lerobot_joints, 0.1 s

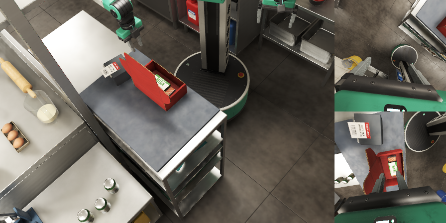R joints 107 46 -100 113 -78 82 1, 530 -173 1149, 4 9 -99, -90 43 0, 33. L joints 158 79 -130 129 116 -104 49, 368 386 1255, 0 0 -100, 0 -100 0, 110. Torso joints 727. Base. Camera 1336 427 2161, -44 -29 -85, -35 93 -14
{"right_j1.pos": 106.8, "right_j2.pos": 46.0, "right_j3.pos": -99.7, "right_j4.pos": 113.3, "right_j5.pos": -78.4, "right_j6.pos": 81.8, "right_j7.pos": 1.3, "right_grip.pos": 30, "left_j1.pos": 157.6, "left_j2.pos": 79.5, "left_j3.pos": -129.6, "left_j4.pos": 128.9, "left_j5.pos": 115.6, "left_j6.pos": -104.4, "left_j7.pos": 48.6, "left_grip.pos": 100, "t1.pos": 727.2, "forward.pos": 0.0, "left.pos": 0.0, "turn_left.pos": 0.0}

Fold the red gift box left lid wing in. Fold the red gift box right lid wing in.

{"right_j1.pos": 106.2, "right_j2.pos": 51.5, "right_j3.pos": -99.1, "right_j4.pos": 110.4, "right_j5.pos": -78.3, "right_j6.pos": 83.2, "right_j7.pos": -6.7, "right_grip.pos": 22, "left_j1.pos": 157.5, "left_j2.pos": 79.4, "left_j3.pos": -129.7, "left_j4.pos": 128.8, "left_j5.pos": 115.6, "left_j6.pos": -104.3, "left_j7.pos": 48.5, "left_grip.pos": 100, "t1.pos": 727.0, "forward.pos": 0.0, "left.pos": 0.0, "turn_left.pos": 0.0}
